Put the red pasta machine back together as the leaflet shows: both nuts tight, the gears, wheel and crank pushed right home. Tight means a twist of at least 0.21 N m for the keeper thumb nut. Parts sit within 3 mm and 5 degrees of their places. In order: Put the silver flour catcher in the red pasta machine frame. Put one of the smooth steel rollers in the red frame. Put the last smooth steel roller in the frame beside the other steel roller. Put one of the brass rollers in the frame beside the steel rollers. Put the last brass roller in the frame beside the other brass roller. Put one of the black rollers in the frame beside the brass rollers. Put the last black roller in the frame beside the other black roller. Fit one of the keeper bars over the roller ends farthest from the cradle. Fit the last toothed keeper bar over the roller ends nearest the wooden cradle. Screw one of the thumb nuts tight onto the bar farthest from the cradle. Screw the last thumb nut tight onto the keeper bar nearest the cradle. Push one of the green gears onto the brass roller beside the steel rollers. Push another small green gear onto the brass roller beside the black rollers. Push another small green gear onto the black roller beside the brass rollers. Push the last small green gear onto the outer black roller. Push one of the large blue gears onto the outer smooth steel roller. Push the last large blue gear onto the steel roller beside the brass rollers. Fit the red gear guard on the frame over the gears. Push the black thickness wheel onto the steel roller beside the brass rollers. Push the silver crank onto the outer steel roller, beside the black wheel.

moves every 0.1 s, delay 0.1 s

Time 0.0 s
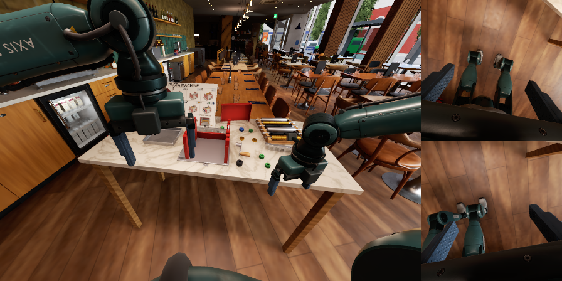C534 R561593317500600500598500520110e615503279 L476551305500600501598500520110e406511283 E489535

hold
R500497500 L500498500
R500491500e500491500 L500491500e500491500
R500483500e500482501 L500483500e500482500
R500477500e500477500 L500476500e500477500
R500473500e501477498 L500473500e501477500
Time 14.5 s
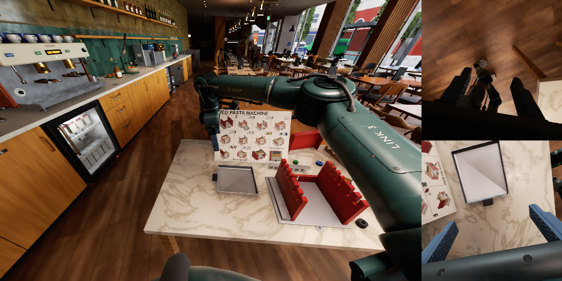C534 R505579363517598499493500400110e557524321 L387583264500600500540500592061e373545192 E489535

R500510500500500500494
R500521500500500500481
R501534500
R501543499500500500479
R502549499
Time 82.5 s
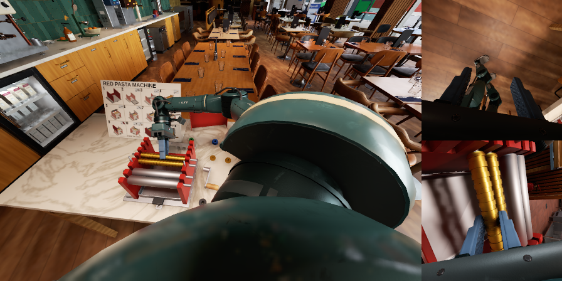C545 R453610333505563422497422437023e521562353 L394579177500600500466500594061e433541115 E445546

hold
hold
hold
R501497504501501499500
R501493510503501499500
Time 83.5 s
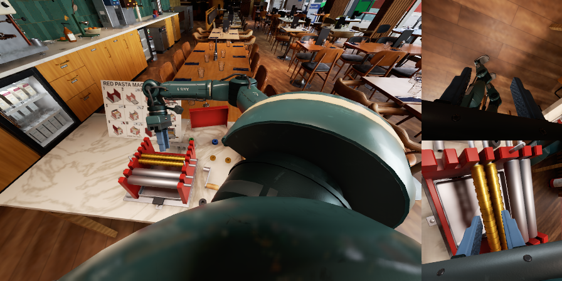C545 R457600338508587451494451413030e526553356 L394580177500600500466500594061e434541115 E445546

R554485514511498499500
R559492514507498499500
R560496514506498499503
R560499514505498499500
R560500515505498499500
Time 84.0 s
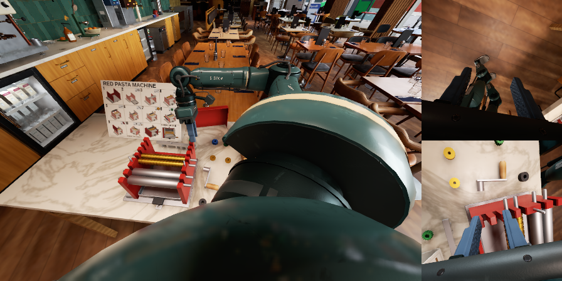C545 R487594346510595470496470405033e553544354 L394579177500600500466500594061e433541115 E445546

R560501515505498500500
R561501514506498500500
R560506514506499499500
R559512514506499499500e537482466
R557519514506498499500e531485467
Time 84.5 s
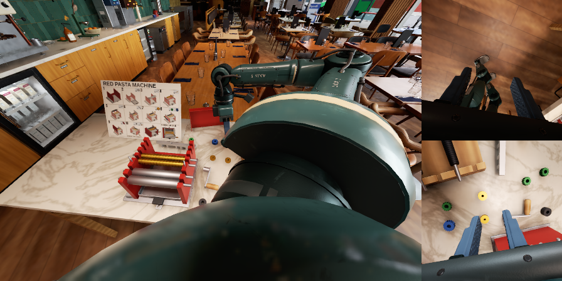C545 R516596353511597480498480402033e580533339 L394579177500600500466500594061e433541115 E445546

R555525513506498499500e526486469
R554528512506498499500
R553529512507498499500
R551527512507499499500
R548525512506499499500
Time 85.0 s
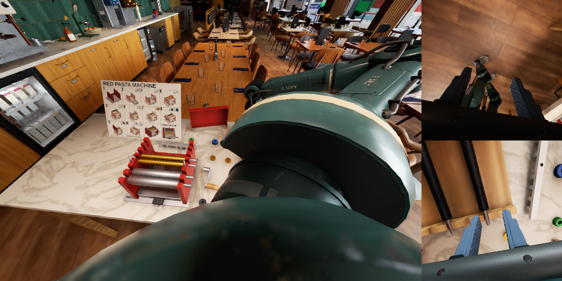C545 R545609361513599492501492400033e593525323 L394579177500600500466500594061e433541115 E445546

R539520509505499499500
R527514506504499500500e504499492
R515508504e503502495
hold
hold
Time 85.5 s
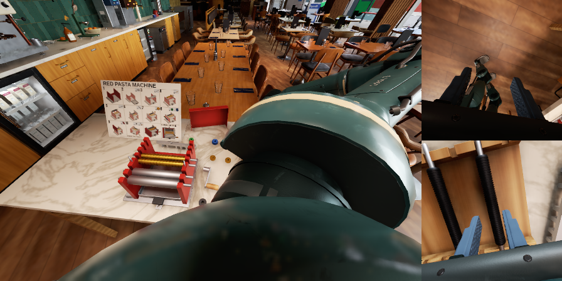C545 R563619366513599500503500400033e596522318 L394579177500600500466500594061e433541115 E445546

hold
hold
hold
R502511499501500500500
R503522498502500501500
R504526498502500502500
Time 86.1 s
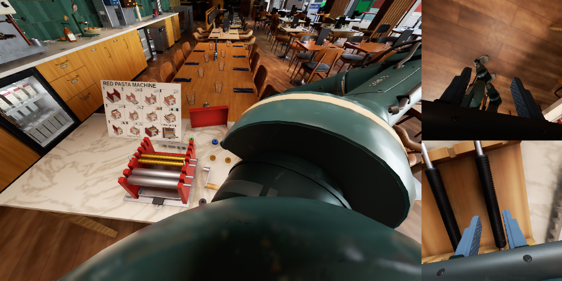C545 R563621366513599501503501400033e596523318 L394579177500600500466500594061e433541115 E445546

R503525499
R503523500
R502519501
R502511501
hold
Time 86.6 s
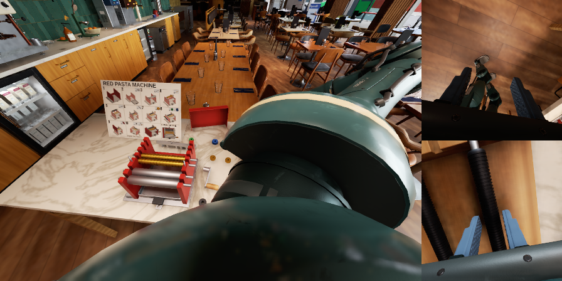C545 R565634365511599502503502400033e593526323 L394579177500600500466500594061e433541115 E445546

hold
hold
R500500500500500500467
hold
hold
hold
